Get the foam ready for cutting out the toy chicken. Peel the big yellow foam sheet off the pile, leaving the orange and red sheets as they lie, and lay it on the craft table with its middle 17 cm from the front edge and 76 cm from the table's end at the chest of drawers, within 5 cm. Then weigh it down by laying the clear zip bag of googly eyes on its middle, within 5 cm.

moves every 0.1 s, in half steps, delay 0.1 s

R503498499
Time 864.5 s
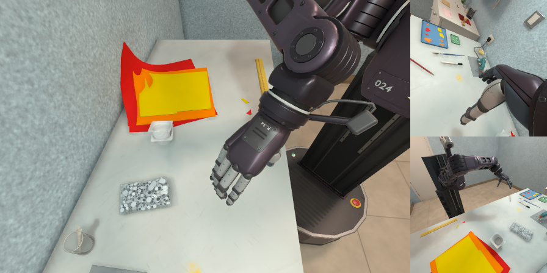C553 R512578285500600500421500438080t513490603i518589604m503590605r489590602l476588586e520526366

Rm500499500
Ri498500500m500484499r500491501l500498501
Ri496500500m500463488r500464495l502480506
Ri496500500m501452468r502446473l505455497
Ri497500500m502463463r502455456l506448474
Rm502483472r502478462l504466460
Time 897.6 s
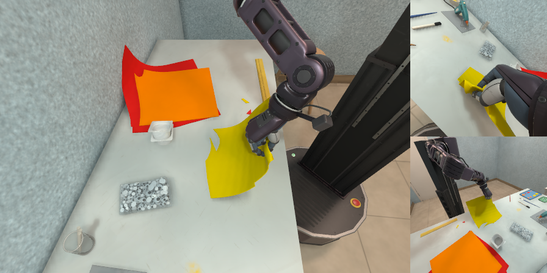C553 R528606313524597489403523492000t513536602i514542603m506538553r492536547l482535543e514526375

R538574480506498492500e520546456
R537578481506498492500e523550462
R534578482505498489500e525548463
R532578483504500491500
R526566485505500494500
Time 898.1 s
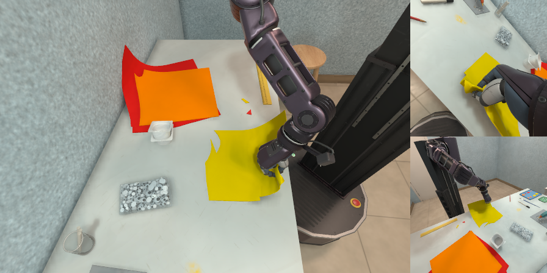C553 R538625308532595495405531492000t513536602i514542603m506538553r492536547l482535543e519538363

R523552488504498495500
R514530493502498496500
hold
hold
hold
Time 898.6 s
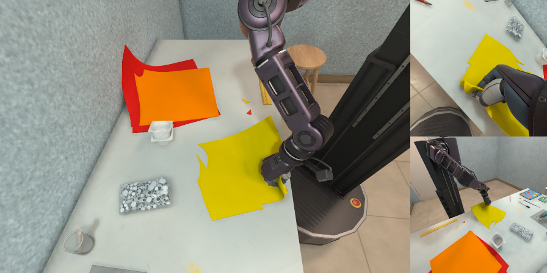C553 R541634306535594497407535492000t513536602i514542603m506538553r492536547l482535543e524545358

hold
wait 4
R495500506500506500500
R488502512500512500500
R483502514501516498500
R481502513501516498500
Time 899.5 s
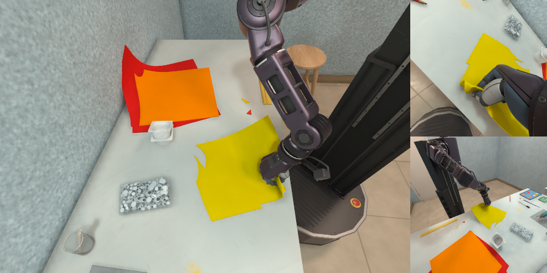C553 R540634307535594495406535495000t513536602i514542603m506538553r492536547l482535543e523545360

R481502513502516501500
R483502514502516501500
R483502514500516500500
R484502512500514500500
R490500507
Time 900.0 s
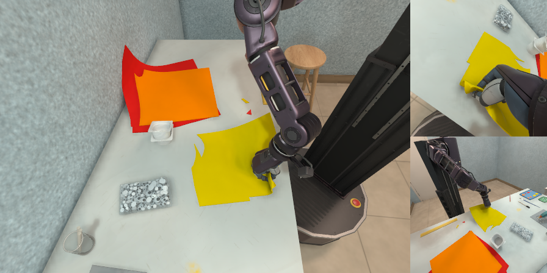C553 R535635311534593491407535509000t513536602i514542603m506538553r492536547l482535543e522545363

R497500503500504500500
hold
hold
hold
R505498498t505530480i507472479m500500501l500500501
R507496499t502511495i502491495m500499504r500499503l501498502
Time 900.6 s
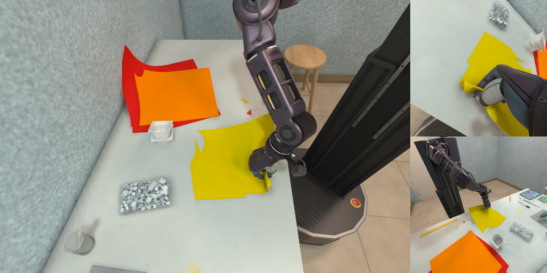C553 R533635312534593490407535512000t513536602i514542603m506538553r492536547l482535543e522545364

R510496498t500482502i499519502m500497505r500497505l501499504
R509496500t499472502i498529502m500498506r500499504l501498506
R510496498t499469501i498532501m499500507
R507494499t499475499i498525499m499501507r500500502
R507494499i499512499m500501504
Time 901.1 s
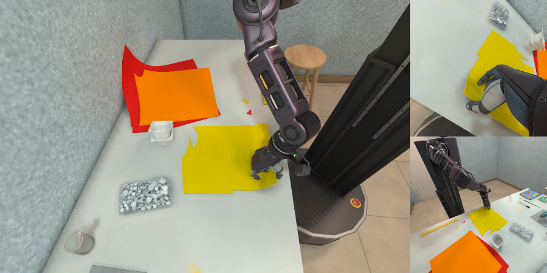C553 R535634311534593490407535512033t513508604i513572605m505536561r492535552l482533549e522545364

R507494499t500499500i500499500m500500501r500500502l500500501
R508494497t500506501i500493501m500500499r500500502
R508494497t500507501
R507494499
R507494499t500502500r500500501
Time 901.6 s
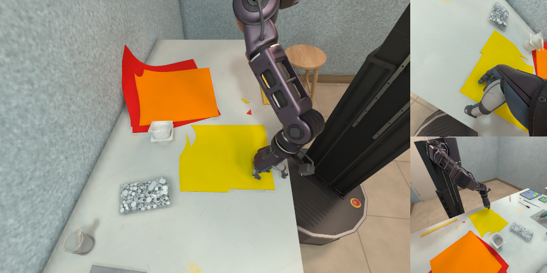C553 R537633311534593490407535512036t513506604i512572605m505536563r492534555l482532550e522544364

R505494498
R507494499
R507492499
R504492500t500494500i500506500
R504492500t500483499i501517499
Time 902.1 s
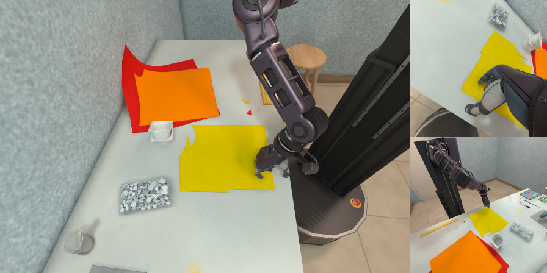C553 R538631311534593490407535512035t513507604i512572605m505536563r492534555l482532550e522544364

R504492500
R507482499
R510468498t500496499i500502499
R510452498e484460493
R507438499e479444488
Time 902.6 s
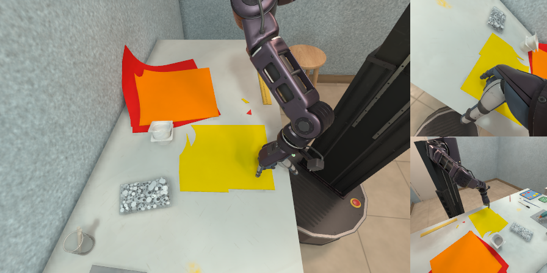C553 R539627311534593490407535512060t513490603i513588604m505536563r492534555l482532550e521542364

R505432498e479436484
R505436498e482440487
R504460500
hold
R502498501
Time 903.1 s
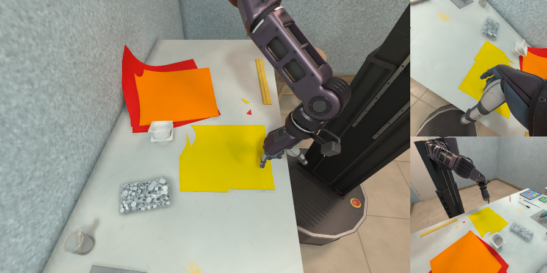C553 R540613311534593489407535512060t513490603i513589604m505536563r492534555l482532550e516529361

hold
hold
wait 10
R499522502
R498548504
R497568507
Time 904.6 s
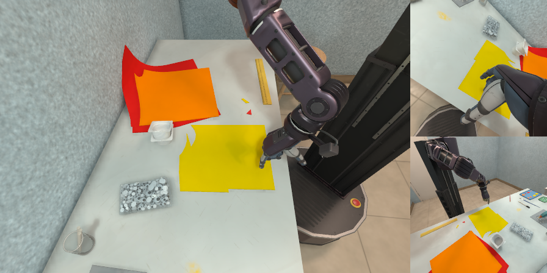C553 R539618311534593490407535512060t513490603i513589604m505536563r492534555l482532550e517532361

R495572506
R495562506
R498546504
R499526502
hold
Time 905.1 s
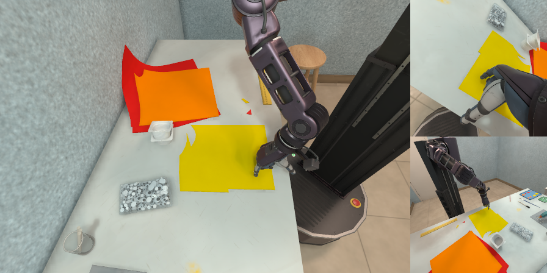C553 R538631312534593490407535512060t513490603i513589604m505536563r492534555l482532550e521540361

hold
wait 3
R503502499
R503508499
R503512499
R502512501
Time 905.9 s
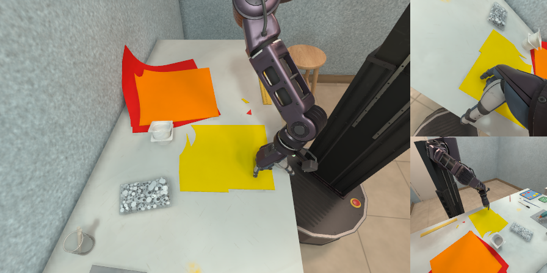C553 R538632312534593490407535512060t513490603i513589604m505536563r492534555l482532550e521541360

R500512500
R501512498
R504508495
R502498501i501501500
hold
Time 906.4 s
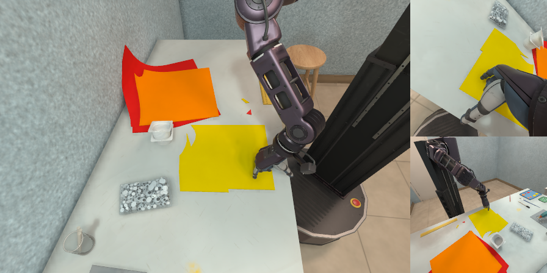C553 R538634312533594490407534512060t513490603i512589603m505536563r492534555l482532550e522542360

hold
R503500499
hold
hold
R510500491
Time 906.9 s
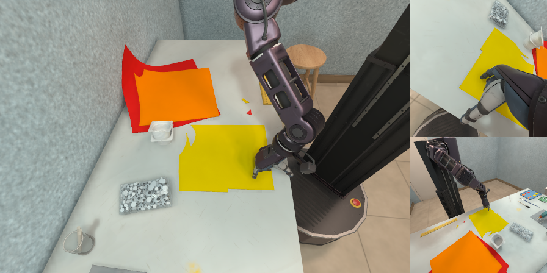C553 R538634313534594490407535512060t513490603i513589604m505536563r492534555l482532550e521542360

R519500482
R523500477
R522500479
R518500484i500499500
R514500489
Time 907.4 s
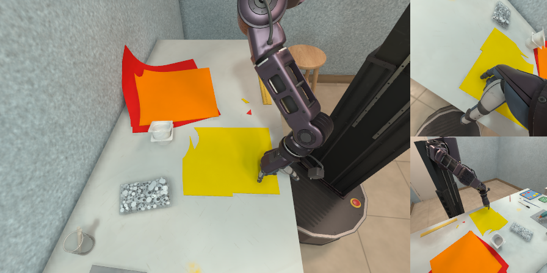C553 R541634309534593490407535512060t513490603i513589604m505536563r492534555l482532550e523543357

R508496492i500498500
R506490496i500498500
R503480497i500499501
R503470499i500501500
R502458501i500502500
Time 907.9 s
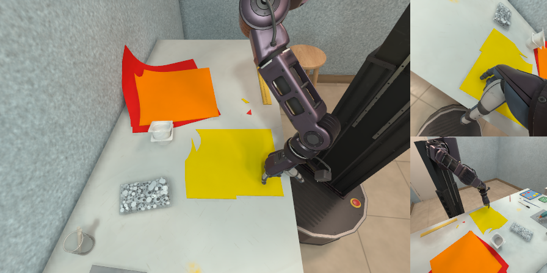C553 R543632307534593490407535512059t513490603i513587604m505536563r492534555l482533550e523543356

R500452500
R502466501
hold
R503498499
hold
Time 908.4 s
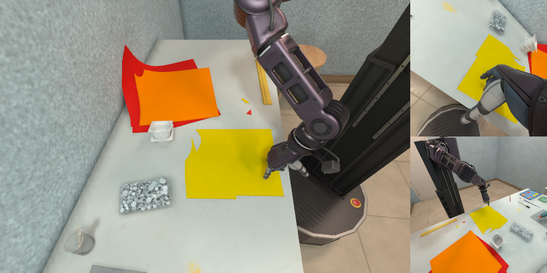C553 R543624308534593490407535512060t513490603i513589604m505536563r492534555l482532550e521538357

hold
R486490498502492505500
R470482498503482508500
R453472497505474513500
R445468495506468516500
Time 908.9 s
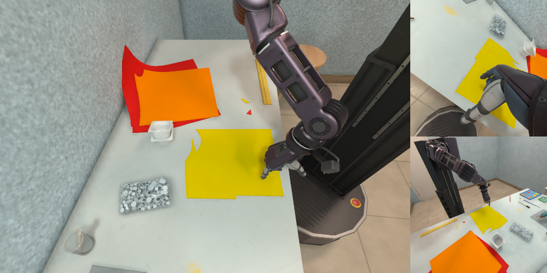C553 R540623307532594492406533507060t513490603i513589604m505536563r492534555l482532550e520536357

R441464495505466518500
R439464495505464518500
R439464495507466518500
R439464495507466518500
R439464495507464518500
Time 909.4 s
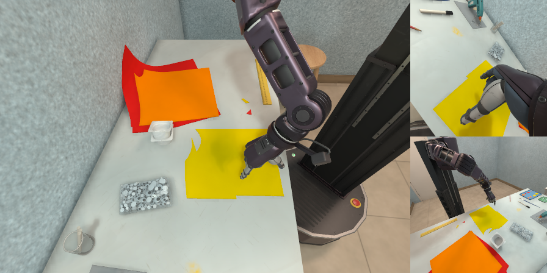C553 R525615307519598504404519481060t513490603i513589604m505536563r492534555l482532550e516526358

R440464497505464518500
R440464497505466518500e490476526
R440464497505466518500e491478525
R441464495508466517500e492484533
R438464496507464518500e492482532
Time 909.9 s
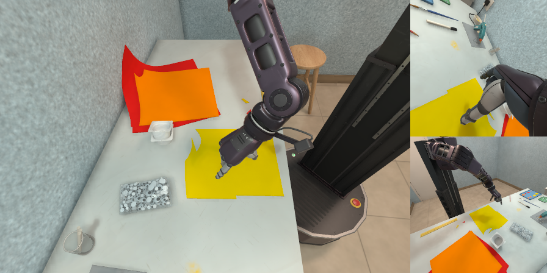C553 R509606306501599513412507454060t513490603i513589604m505536563r492534555l482532550e514518362

R438464496507464518500e493484534
R440466497505464518500e495492531
R440464497505466518500e495490535
R440464497505466518500e496494533
R440464497507466518500e498490525
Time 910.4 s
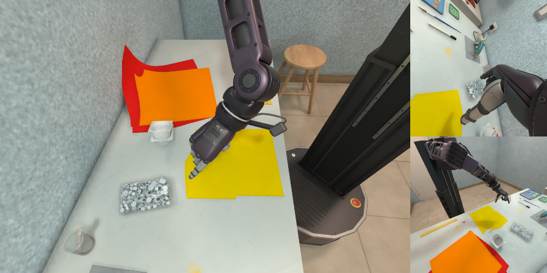C553 R491597305480597515431498427060t513490603i513589604m505536563r492534555l482532550e512514371

R440464497507464518500e499490528
R439464499507464518500e498492523
R441466500505464518500e498496523
R441464500505466518500e499494522
R439464499505466518500
